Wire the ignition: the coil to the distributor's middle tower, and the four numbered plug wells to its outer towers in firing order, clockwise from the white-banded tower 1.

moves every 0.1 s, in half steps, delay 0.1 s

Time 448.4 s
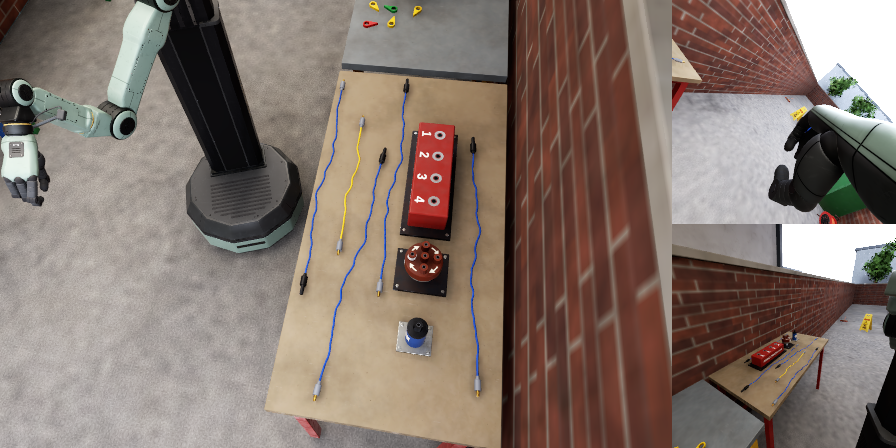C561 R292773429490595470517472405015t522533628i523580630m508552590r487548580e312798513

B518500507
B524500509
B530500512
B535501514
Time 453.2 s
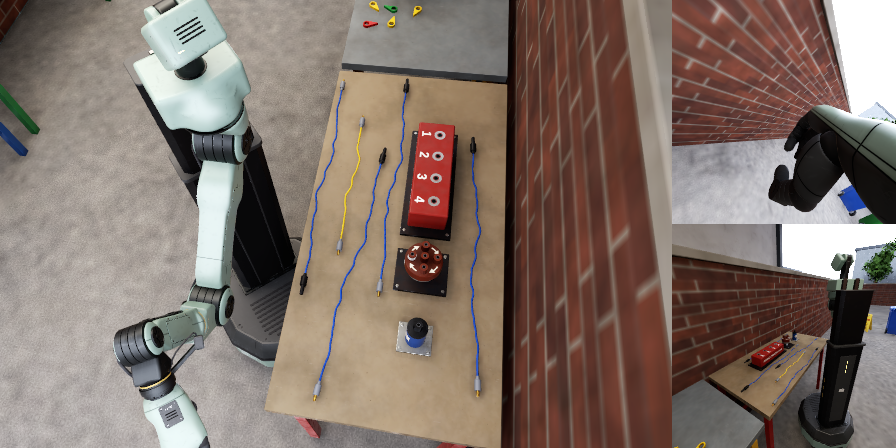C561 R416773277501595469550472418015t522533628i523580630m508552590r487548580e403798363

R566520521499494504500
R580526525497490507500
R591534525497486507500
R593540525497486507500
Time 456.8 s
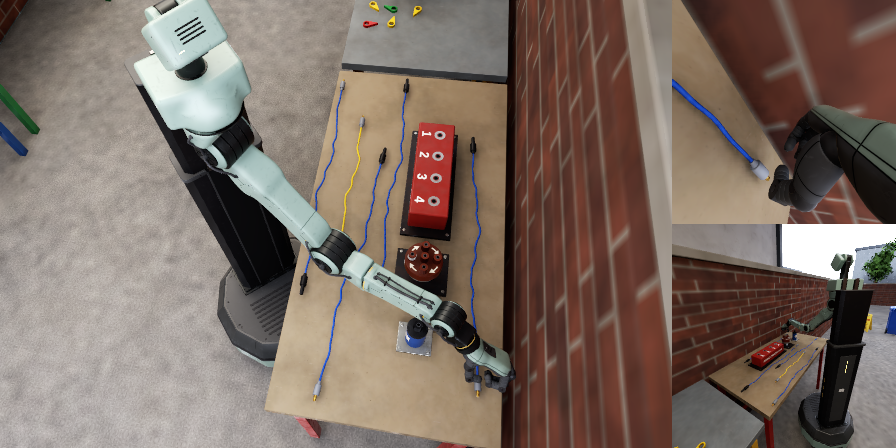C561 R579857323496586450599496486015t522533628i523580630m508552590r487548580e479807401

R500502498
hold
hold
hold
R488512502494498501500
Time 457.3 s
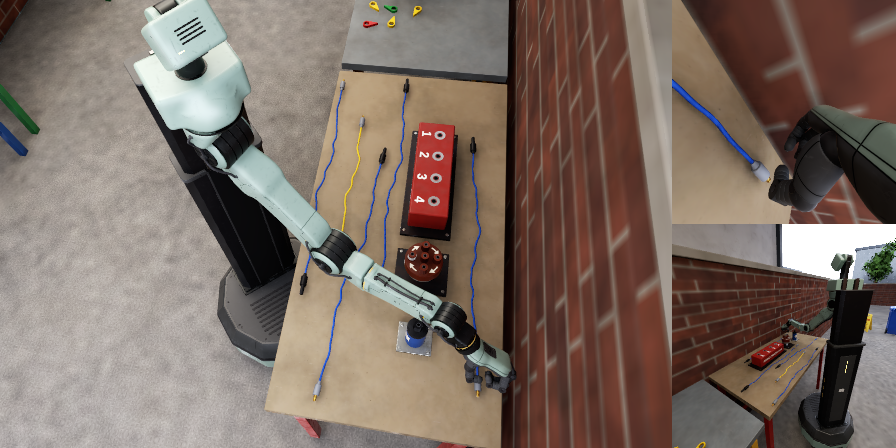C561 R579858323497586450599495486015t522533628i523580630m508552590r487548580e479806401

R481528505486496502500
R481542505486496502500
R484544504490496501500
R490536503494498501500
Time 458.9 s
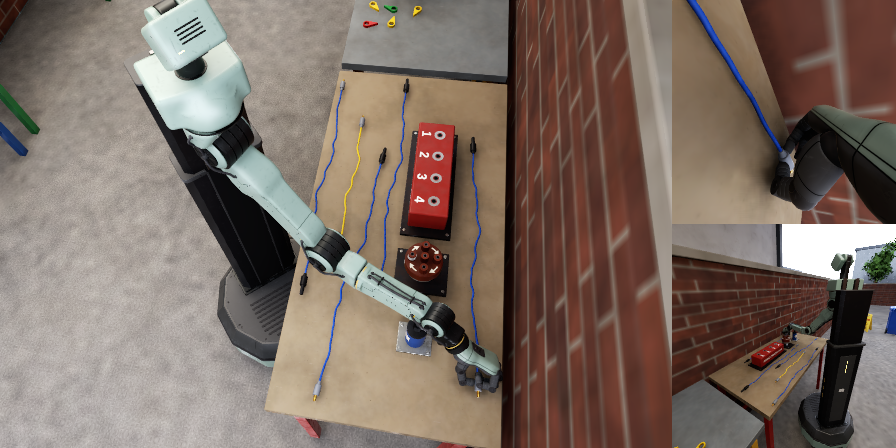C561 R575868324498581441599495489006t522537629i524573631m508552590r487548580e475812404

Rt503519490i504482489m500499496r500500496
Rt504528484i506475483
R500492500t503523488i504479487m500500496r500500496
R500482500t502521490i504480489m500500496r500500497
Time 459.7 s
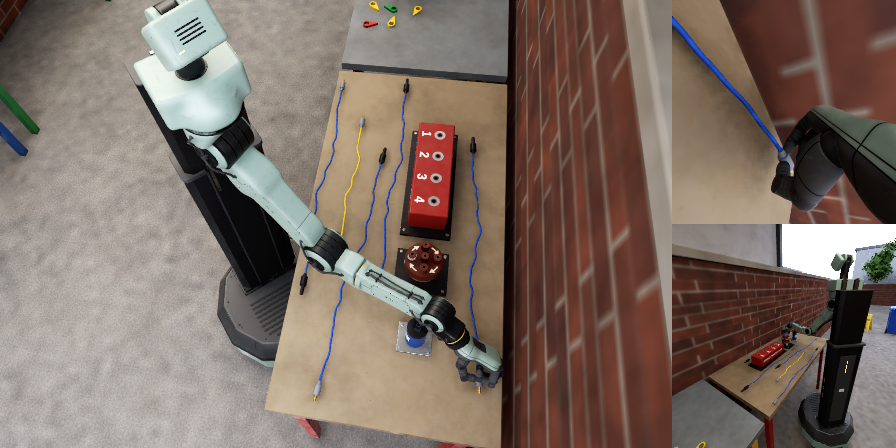C561 R574859326498582442599494488003t522539628i525571631m508552581r487548572e473814405

R485434551528512484500t503519490i503481488m500500497r500501497
R484442555532512483500t503522488i503478486m500501497r500501497
R484450557532512483500t504525486i505476484
R484454557532514483500t505528483i506473481m500502499r499501498
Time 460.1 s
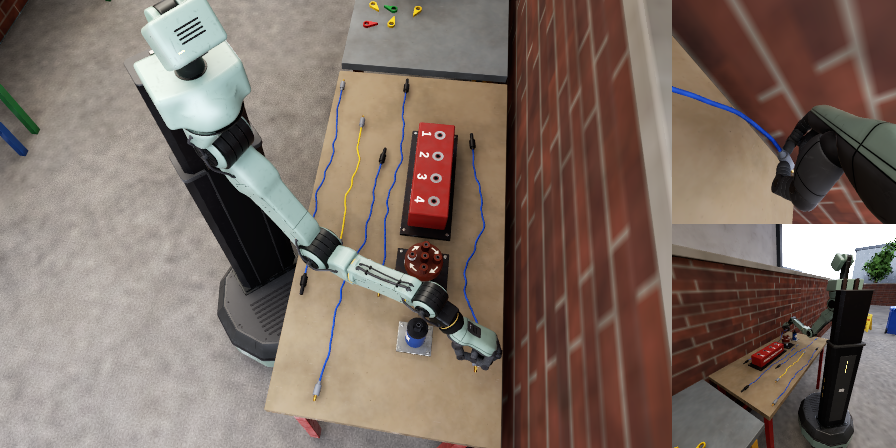C561 R571846338505592460597485479004t522539628i525571631m508552577r487550569e469818408

R482458559532514483500t505530481i506471478r499502499
R482460559532512481500
R482464559532512481500t506532480i507469477
R480466559532512483500
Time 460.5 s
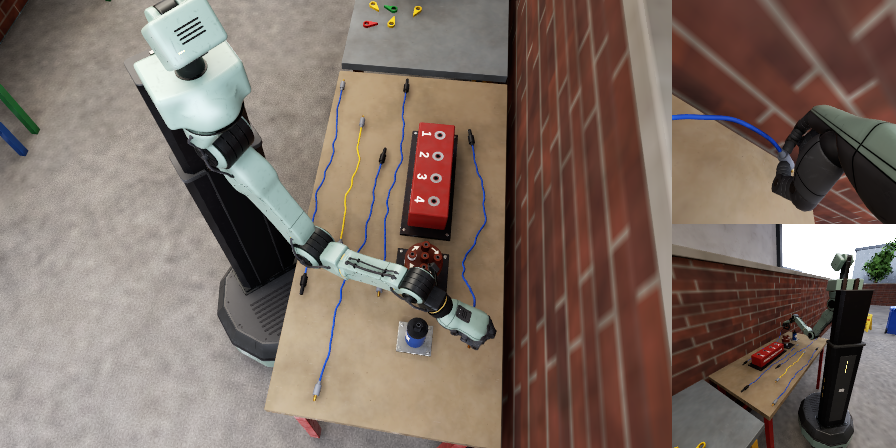C561 R568838350514597478592479467004t522540628i525571631m508554576r486552567e464822411

R481468561532512483500
R483470561532512483500
R483472563532512483500
R481474563534512483500
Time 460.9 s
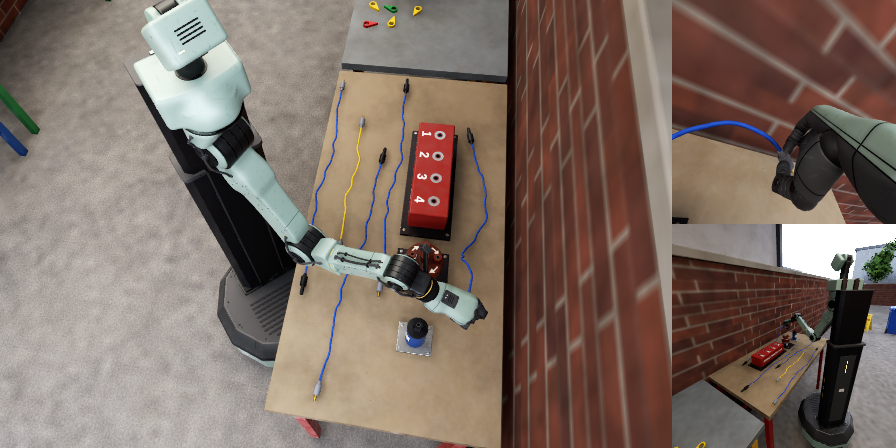C561 R564830366528596501584476452004t522540629i524572631m508554576r486552567e459826415

R481476563532512483500
R481478561532512483500
R479482564532512481500
R479484564532512481500
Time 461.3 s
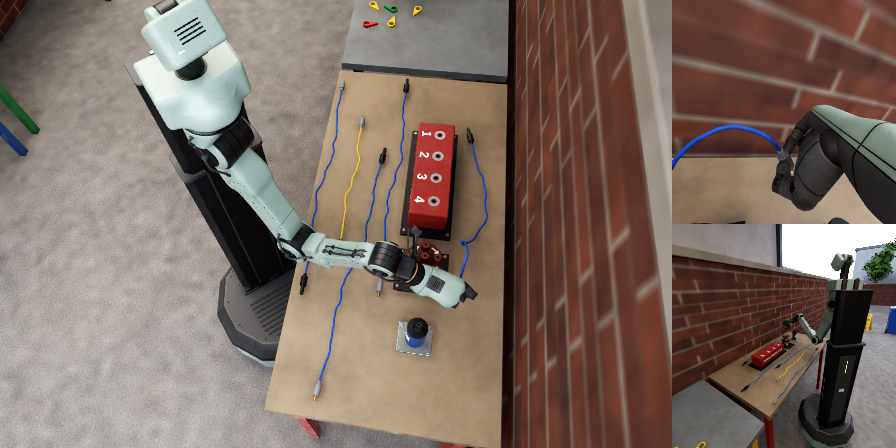C561 R560824380541589520576478439004t522540629i524572631m508554576r486552567e452830421

R481484563532512483500
R481486563530512483500
R481490565530512481500t505529482i507471479m500500499
R481494565532510481500t505526485i506473482
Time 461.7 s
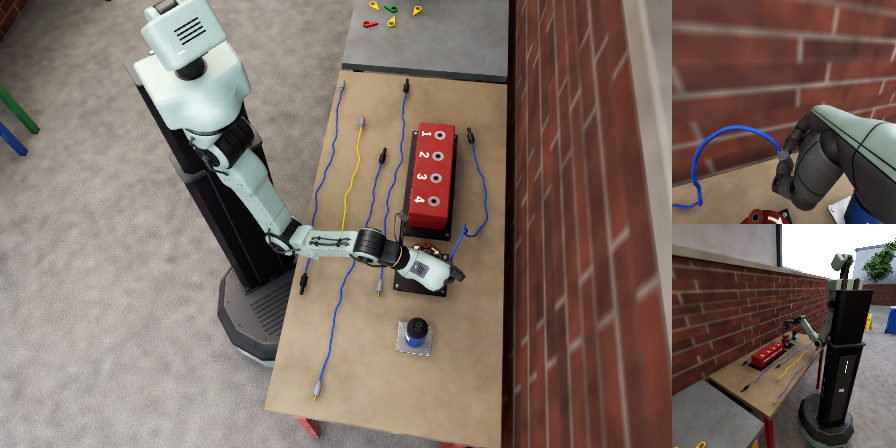C561 R556820395556576534567484427004t522540629i524572631m508554576r486552567e443834428

R479498566532510481500t504523487i505476485m500500498r500500499
R479502566530512481500t503519490i504480488
R481512563526510484500t503517491i504482489
R485522561521506489500t503516492i503483490
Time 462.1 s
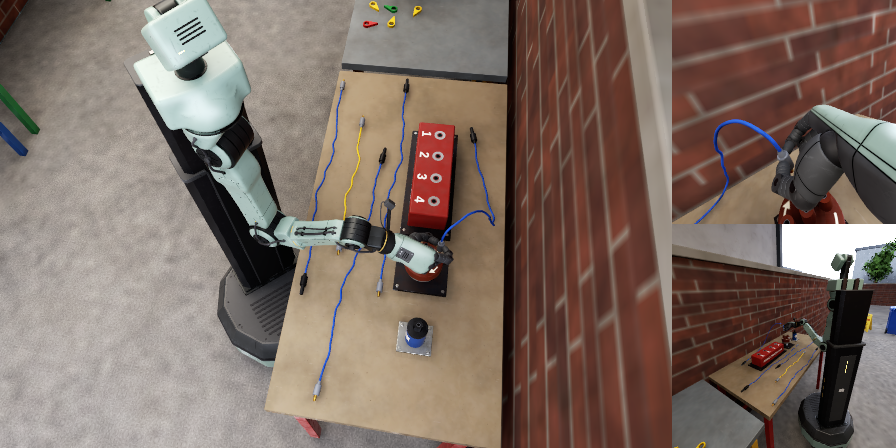C561 R553820410568558544558493419004t522540629i525571631m508554574r486552567e429837437

R489528546513504492500m500500501
R494530527
R496526511502500500500r500500501
R498514502
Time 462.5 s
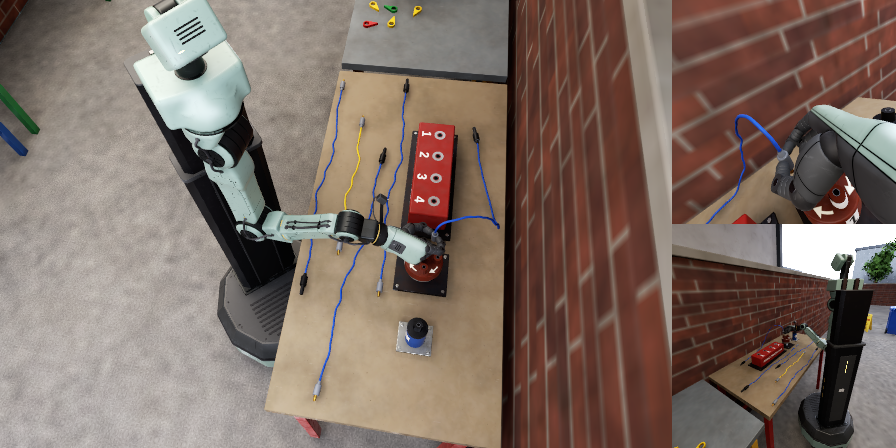C561 R551825419572551546556497417004t522539629i524571631m508554575r486552566e418838442

hold
hold
R500500500
hold
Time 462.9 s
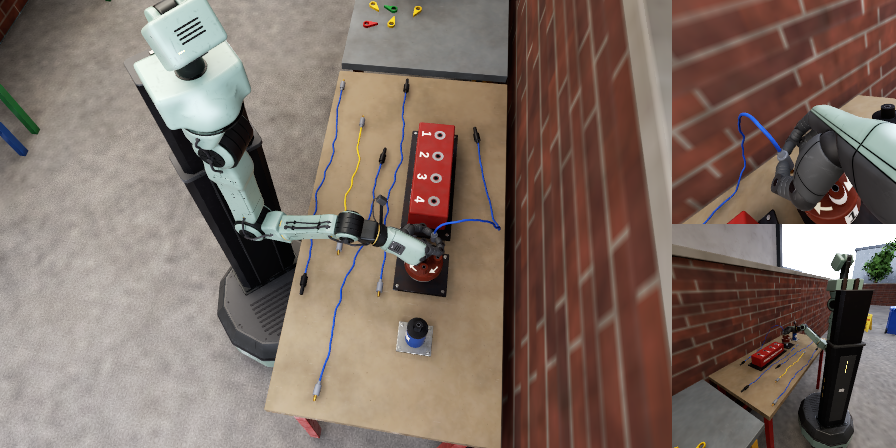C561 R550826419572551547556497417004t522539629i524571631m508554575r486552567e417838443

hold
R502510500499502504500
R504518499499502508500
R502518500
R500516500498500502500
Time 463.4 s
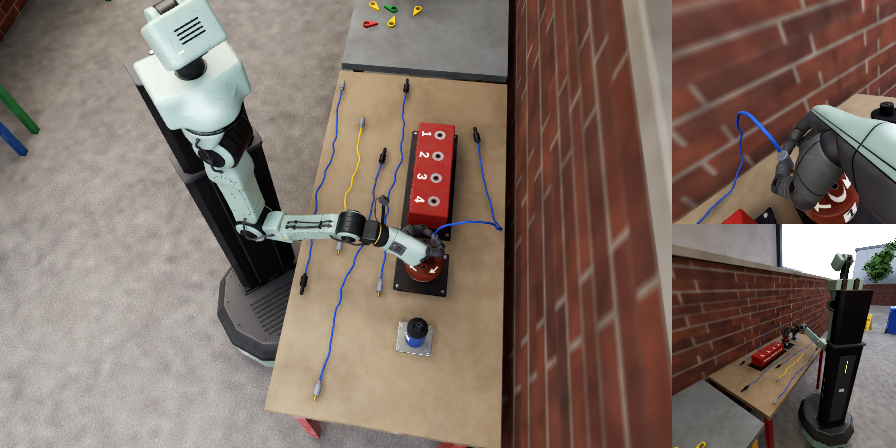C561 R551829419571554546555499417004t522539629i524571631m508554575r486552567e418838443

R500512500
R500506500
R500504500
hold
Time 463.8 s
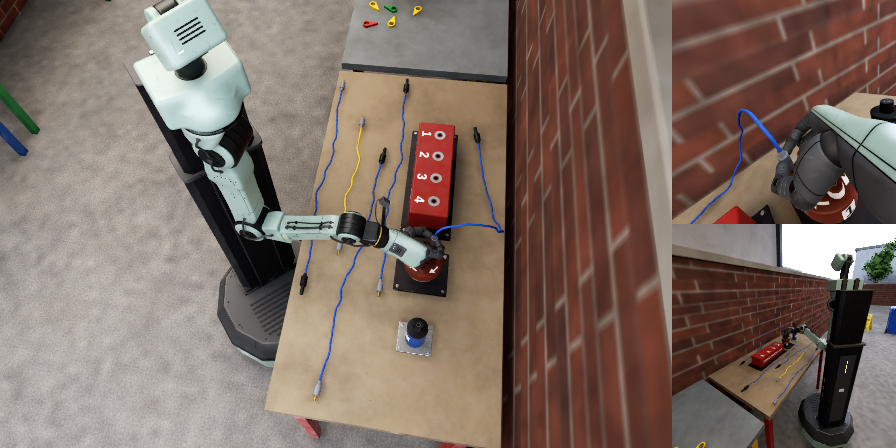C561 R551831419570555545555498417004t522539629i524571631m508554575r486552567e417838443

hold
hold
R498506500498500502500
R496512503495500509500
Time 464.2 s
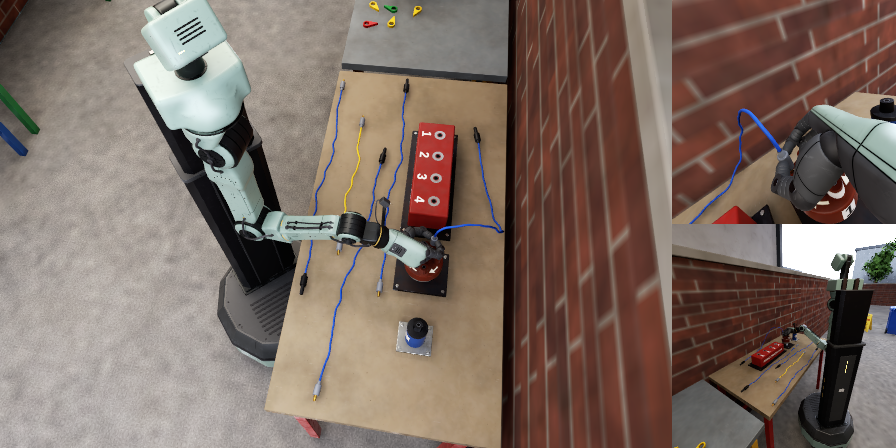C561 R551832419570555545555498417004t522539629i524571631m508554575r486552567e417838443

R497518505490500516500
R498518502487500520500t503518492i504482489
R498522502490500516500t503521489i504479486
R496524501t504524487i506476484
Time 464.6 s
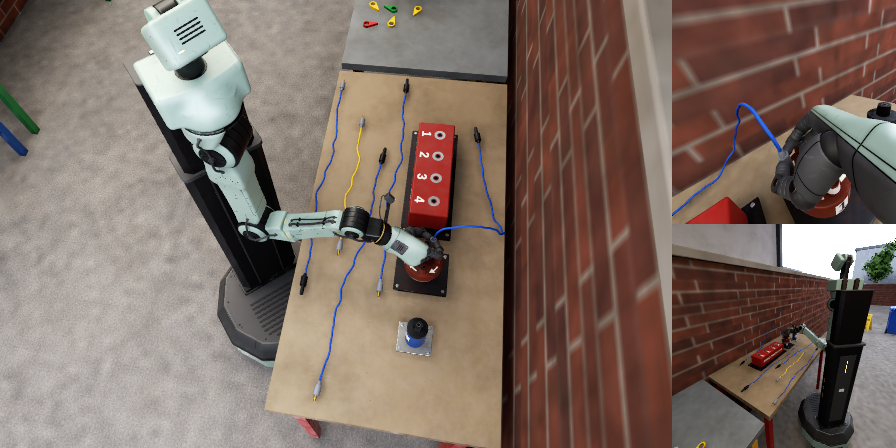C561 R550835419564566540555498417004t523539629i524571631m508554575r486552567e420838442

R494524501t503527484i506474481
Rt503530481i506471479
Rt503532478i507469476
hold
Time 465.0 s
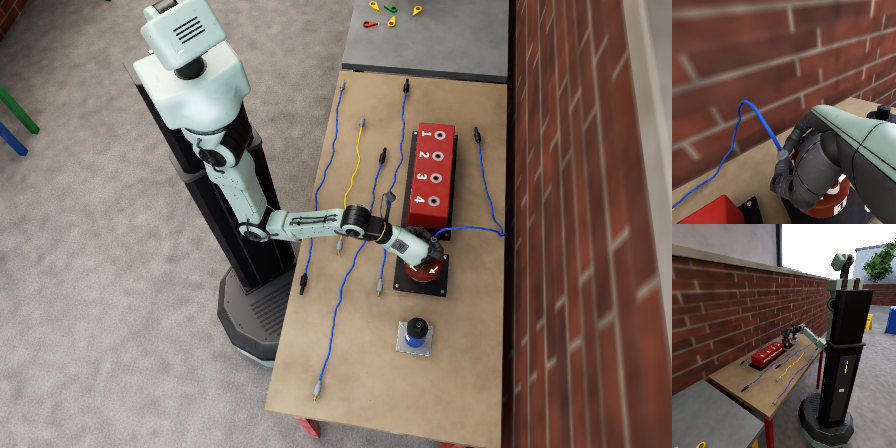C561 R550835419563567539556496417004t524540629i524571631m508554575r485552567e420838442

hold
Rt503532479
hold
hold
R499508496
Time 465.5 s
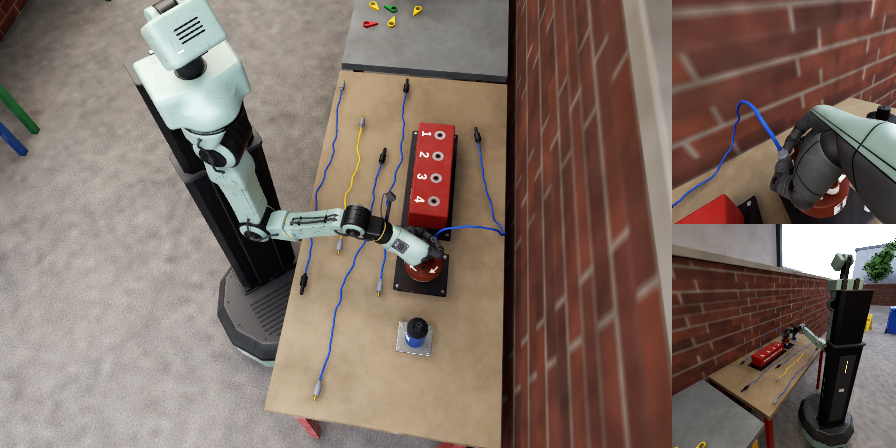C561 R550835419562568539556496417004t524540629i525572632m508554575r485552567e421838442

R501498494
R501494494
hold
Rt504528481i506471479r500500499
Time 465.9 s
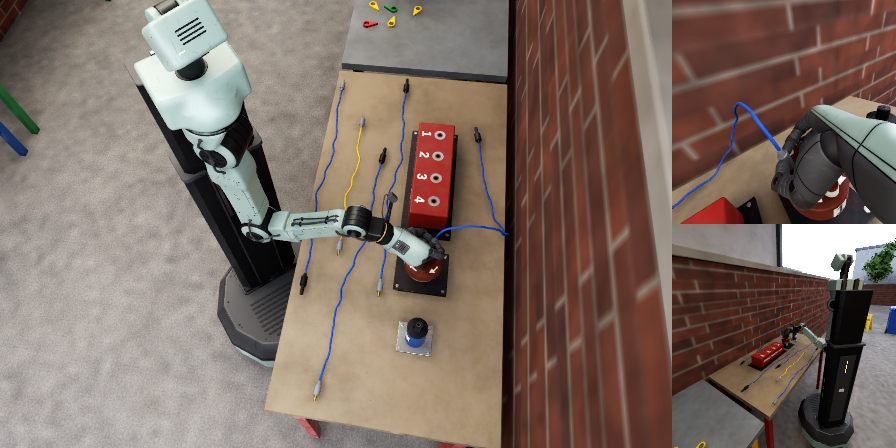C561 R551835419562567540555498417003t523541629i525571631m508554575r486552567e422838441

Rt504524485i505474483m500501498r500501498
Rt503520488i504478486m500501497r500501497
Rt503517491i504481489m500501498r500501498
Rt502515492i503483490m500500501r501500500
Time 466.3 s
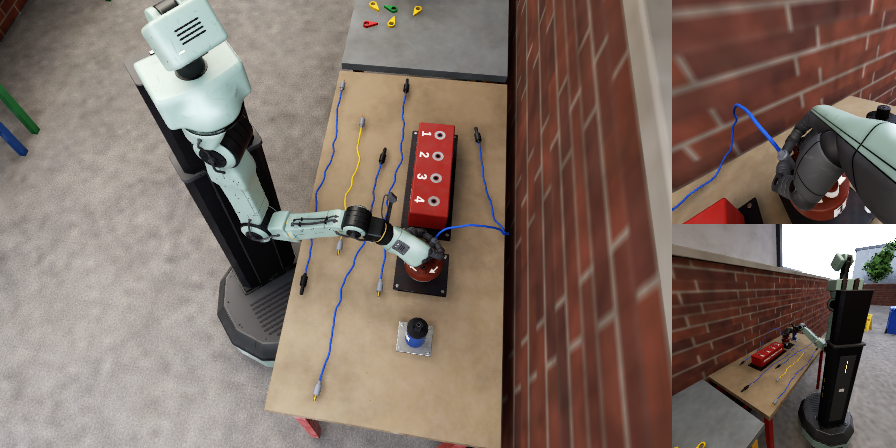C561 R551835419562567540555499417004t522540628i524571631m508555573r486552565e422838441

Rt502511494i503487493m500500501r500500501
Rt501504498i501495498r500500501
R498498500t501500500i501500500m500500499r499500500
Rt500499500i500501500r500500499
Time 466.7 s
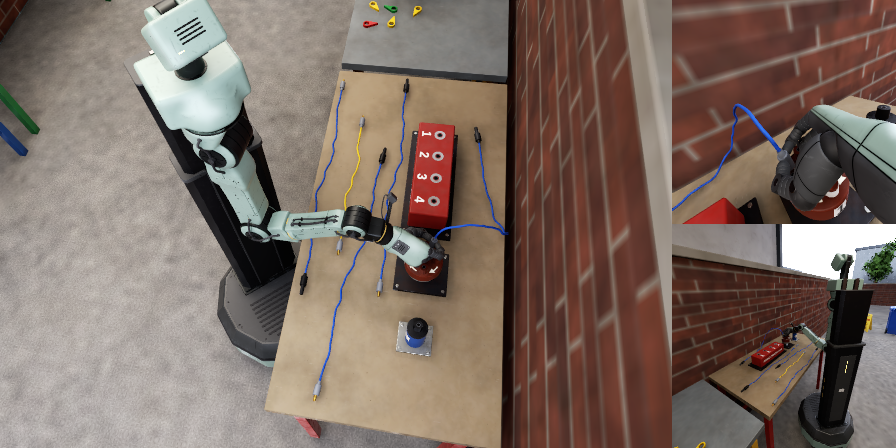C561 R551835419563567540555499417005t522539628i525571632m508555574r486552566e422838441

R498498498i500501500
R492492499503500493500
R484484502508498485500t500498500i499503499m500499502r500499501
R480480503511498480500t500494500i499506499m500498506r500498505
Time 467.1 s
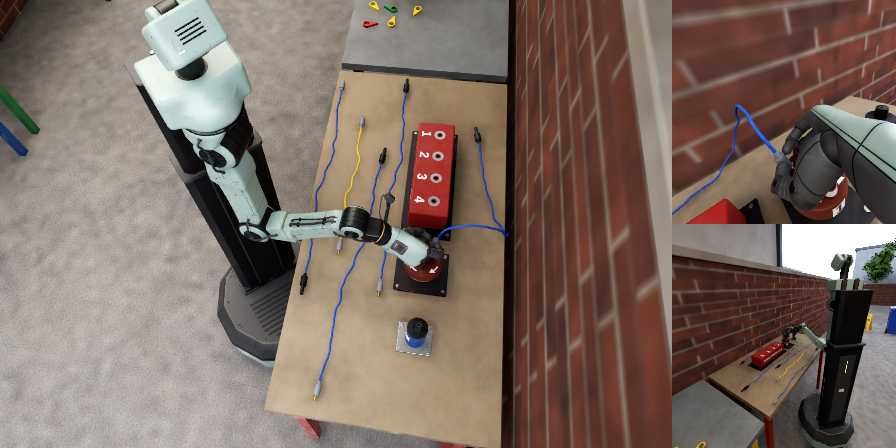C561 R549833419565564542555498417007t522538628i524573632m508555573r486552565e420838442

R480480503510500482500t500496500m500500508r500497509
R488488502506500489500m500501509r500498509
Ri500500499m500500507r500498508
Rm500499506r500499506
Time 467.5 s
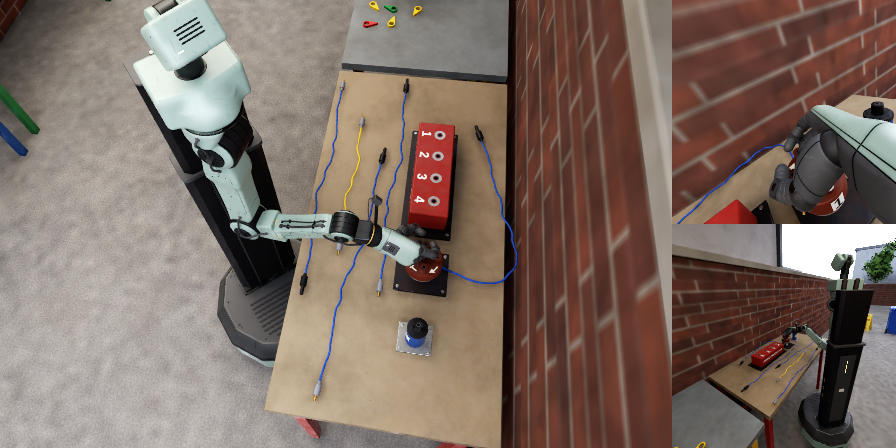C561 R546829419571554545556497417014t522534628i523579631m508554582r486549574e413838444

R502500500m500499505
Rm500499504
hold
hold
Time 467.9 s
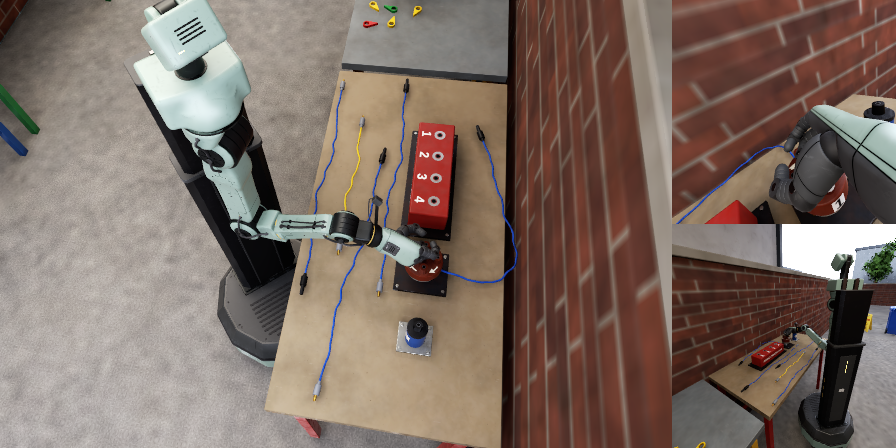C561 R547829419571554546556497417012t522534628i523578630m508553588r486548579e414838444

Rt500501500i500499500m500500501r500500501
Rt500505500i500495500
hold
Ri500495500
Ri501495500
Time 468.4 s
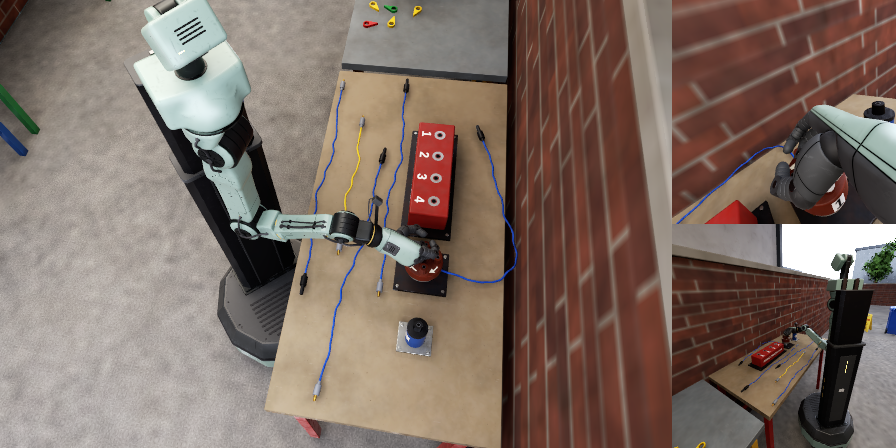C561 R547829419571554546556497417007t522538628i524575630m508552589r486548580e414838444

Rt500501500i501495500
Rt500501500i501495500
Rt500502500i500495500
Rt500504500i500495500
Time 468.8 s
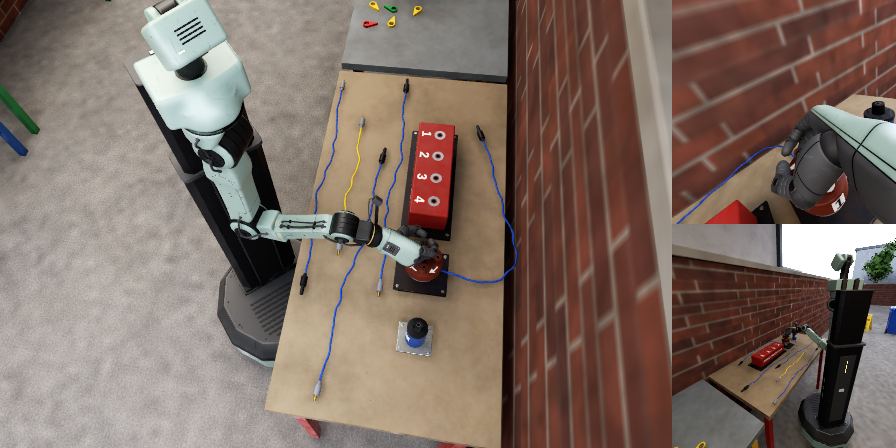C561 R547829419571554546556497417002t522540628i525569630m508552590r486548580e414838444

Rt500504500i500495500
Rt500504500
Rt500504500
Rt500504500
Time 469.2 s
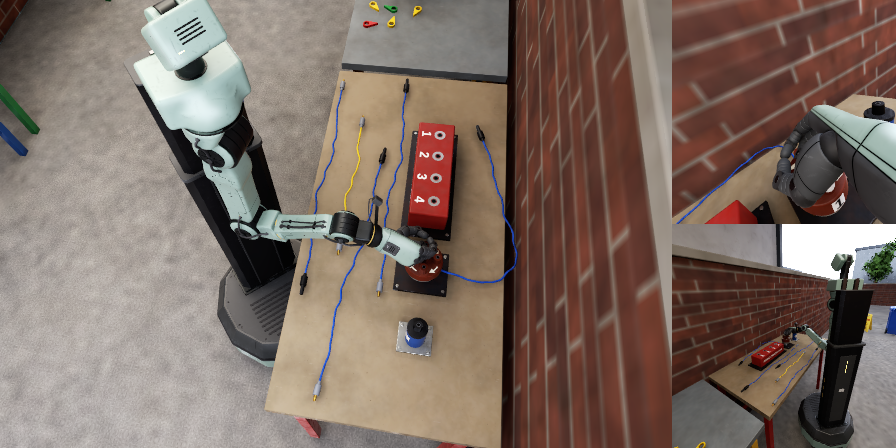C561 R547829419571554546556497417000t522544629i525564631m508552590r486548580e414838444

Rt500504500i500499500
Rt500504500
Rt501503498i501496498r500500499
Rt501507496i502492496m500499496r500500496
Rt501502498i501496498
R502502502t500501499i500498499r500500496
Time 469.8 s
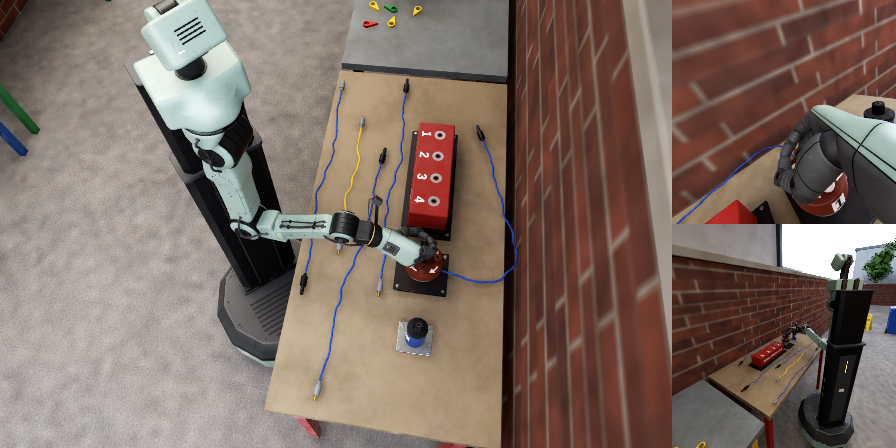C561 R547829419571554546556497417000t523548628i526562631m508552589r486548579e414838444

R507506505m500500496r500500497
R507506505t500501499i500499499r500501497
R504506501
R500510500m500501499r500501499
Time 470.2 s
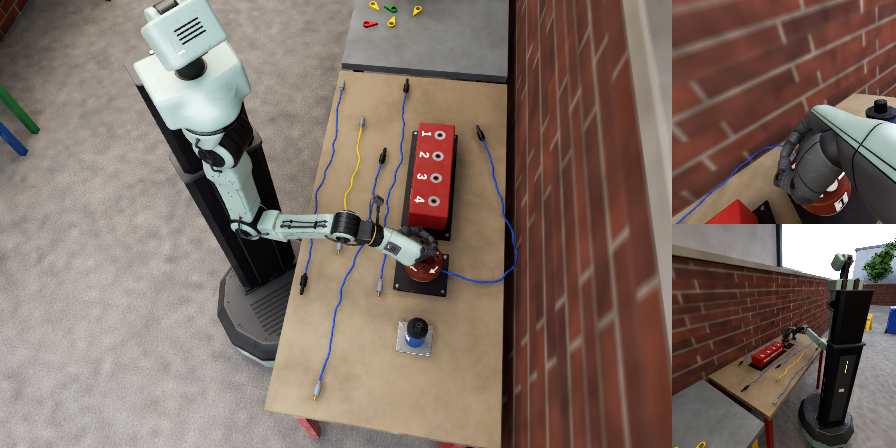C561 R548830420571554546556497417000t522547628i525562631m508552583r486548574e414838444

R498512500m500501499
R500508500
hold
hold
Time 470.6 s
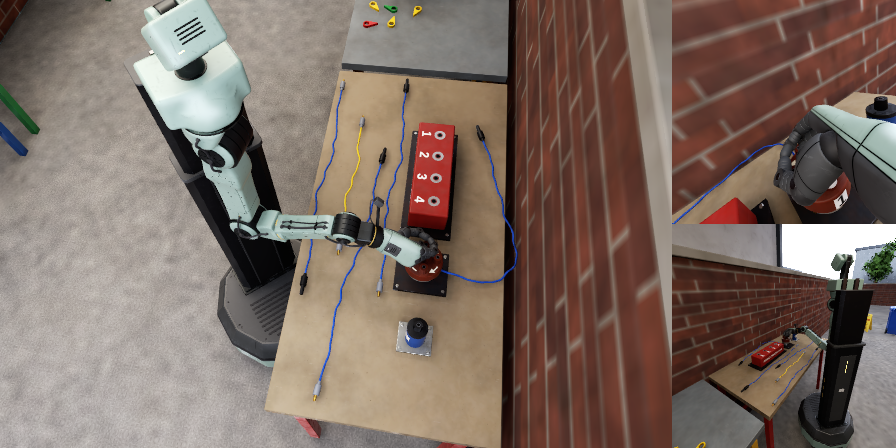C561 R548832420571554546556497417000t522547628i525562630m508553582r486549573e413838444

hold
R498486500
R496476499
R498482498
